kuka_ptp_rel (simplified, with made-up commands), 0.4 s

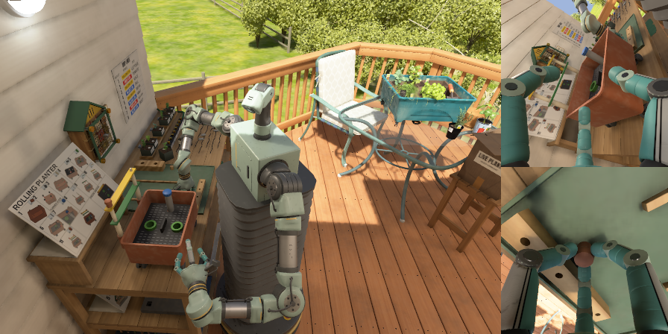R joints 55 75 -102 122 -145 68 -52, 277 -382 837, 0 0 -100, 4 -100 0, 22, tips 0 -19 146, 16 9 146, -18 10 146. L joints 17 44 -21 97 -72 92 130, 390 154 1076, -11 -99 0, -86 10 -50, 67, tips 0 42 146, 36 -21 147, -36 -21 146. Torso joints 488. Base. Camera 478 867 1999, -34 -72 -61, -91 42 1

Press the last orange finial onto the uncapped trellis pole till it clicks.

R: PTP_REL {A1 3.85, A2 3.16, A3 1.82, A4 4.28, A5 2.61, A6 5.28, A7 -2.97}
R: GRIP(7.2)
R: SET_index({index_x 0.3, index_y 1.1, index_z -0.1})
L: GRIP(67.5)
